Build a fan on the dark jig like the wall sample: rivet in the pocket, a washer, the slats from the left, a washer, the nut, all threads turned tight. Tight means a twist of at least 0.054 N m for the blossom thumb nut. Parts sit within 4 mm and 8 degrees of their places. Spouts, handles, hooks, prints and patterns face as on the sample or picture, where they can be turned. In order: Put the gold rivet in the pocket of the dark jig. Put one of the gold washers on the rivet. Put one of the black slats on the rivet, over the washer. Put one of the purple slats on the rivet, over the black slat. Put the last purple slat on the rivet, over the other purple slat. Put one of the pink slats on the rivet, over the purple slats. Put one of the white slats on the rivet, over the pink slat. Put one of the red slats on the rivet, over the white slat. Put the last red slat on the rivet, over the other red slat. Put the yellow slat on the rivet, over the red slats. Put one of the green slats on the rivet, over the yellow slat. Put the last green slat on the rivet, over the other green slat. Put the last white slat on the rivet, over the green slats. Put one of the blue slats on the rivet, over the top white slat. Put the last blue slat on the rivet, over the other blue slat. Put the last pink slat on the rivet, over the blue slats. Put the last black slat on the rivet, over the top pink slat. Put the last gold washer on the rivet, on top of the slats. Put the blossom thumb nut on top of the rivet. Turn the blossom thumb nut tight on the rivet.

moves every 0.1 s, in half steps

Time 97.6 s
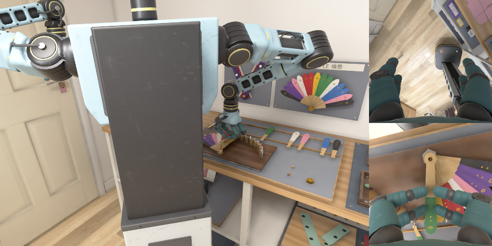C523 R545617476500600500431500573007t519489609i519512609m481514609r481487609e601524440 L390538470500600500599500516112t519566631i519434631m481434631r481566631e353499406

R502518496
R501526497
R501534497t500502498i500497498m500497499
R499532498t500501499i500499499m500499499r500501499
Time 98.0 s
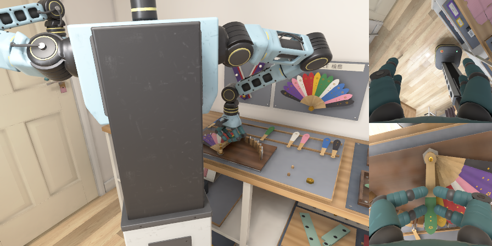C523 R545620476500600500431500572007t519489609i519512609m481514609r481487609e601525441 L390538470500600500599500516112t519566631i519434631m481434631r481566631e353499406

R499522498500500500500t500499500i500501500m500501500r500499500
Rt500496500i500503500m500503500r500496500
Rt500494500i500506500m500506500r500494500
R502500499t500493500i500506500m500504500r500496500
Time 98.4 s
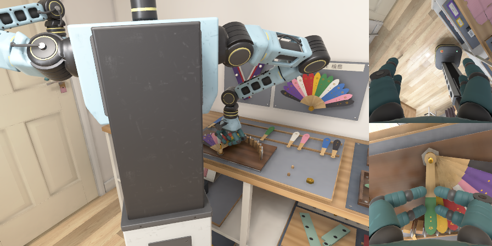C523 R545623476500600500431500572012t519486609i519514609m481516609r481484609e600527442 L390538470500600500599500516112t519566631i519434631m481434631r481566631e353499406

Rt500496500
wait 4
Rm500501500
hold
hold
R502488499
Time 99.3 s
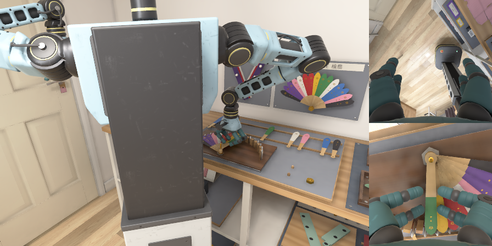C523 R546623476500600500431500572021t519482609i519518609m481519609r481482609e600527441 L390538470500600500599500516112t519566631i519434631m481434631r481566631e353499406

R509478504
R534468519500496500500
R564466537500492500500
R593470555500490500500
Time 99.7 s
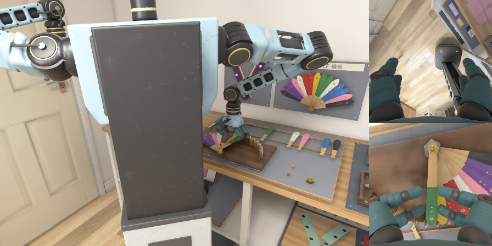C523 R550619478500600500430500571021t519482609i519518609m481519609r481482609e601523440 L390538470500600500599500516112t519566631i519434631m481434631r481566631e353499406

R611474567500488500500
R623482574500488500500
R628490575500488500500
R629494577500486500500
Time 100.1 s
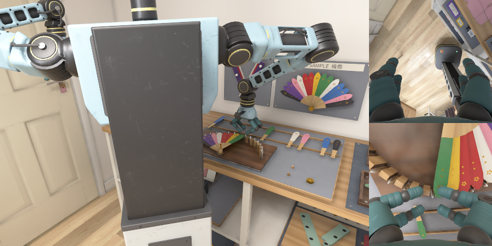C523 R565616488500600500426500567021t519482609i519518609m481519609r481482609e603518437 L390538470500600500599500516112t519566631i519434631m481434631r481566631e353499406

R628500575502486499500
R623518574502488499500
R615538569502490499500
R594554556
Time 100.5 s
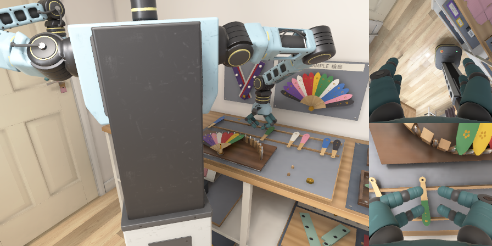C523 R587618501499600500421500561021t519482609i519518609m481519609r481482609e602521440 L390538470500600500599500516112t519566631i519434631m481434631r481566631e353499406

R570558540
R541544522
R518526508
Re497502506
